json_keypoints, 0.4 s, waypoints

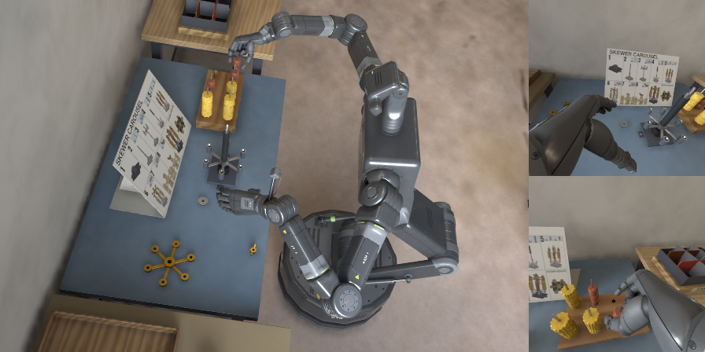R 572 -348 217, 23 48 -85, 90 -44 0, 25, tips 15 19 124, 15 75 126, 6 43 74, -10 40 66, -21 39 60. L 484 219 216, 12 -69 -72, -99 -17 0, 96, tips 15 12 123, 21 -106 124, 4 -106 125, -13 -107 122, -28 -104 102. Base. Camera 463 1163 1626, -3 -58 -81, -99 -11 11
{"right": {"points": [543.7, -405.6, 318.6, 551.3, -338.4, 216.9, 591.9, -358.5, 216.7], "thumb": [15.3, 18.8, 124.4], "index": [15.3, 75.0, 125.7], "middle": [5.9, 43.4, 74.0], "ring": [-9.8, 40.1, 65.8], "little": [-21.1, 38.7, 59.8]}, "left": {"points": [470.0, 300.8, 301.7, 427.1, 208.6, 215.6, 541.4, 228.5, 215.5], "thumb": [15.0, 12.0, 123.1], "index": [21.1, -105.7, 124.2], "middle": [4.0, -106.2, 125.3], "ring": [-12.6, -106.9, 121.5], "little": [-28.1, -104.4, 102.2]}, "base": [0.0, 0.0, 0.000]}

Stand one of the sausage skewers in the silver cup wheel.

{"right": {"points": [548.5, -481.8, 287.3, 556.8, -415.1, 185.3, 597.3, -435.7, 185.3], "thumb": [15.4, 18.7, 124.4], "index": [15.2, 74.8, 125.8], "middle": [5.8, 43.7, 73.6], "ring": [-9.9, 40.1, 64.8], "little": [-20.8, 38.6, 59.9]}, "left": {"points": [470.1, 301.0, 301.7, 427.0, 208.8, 215.7, 541.3, 228.4, 215.6]}, "base": [0.1, 0.0, 0.000]}
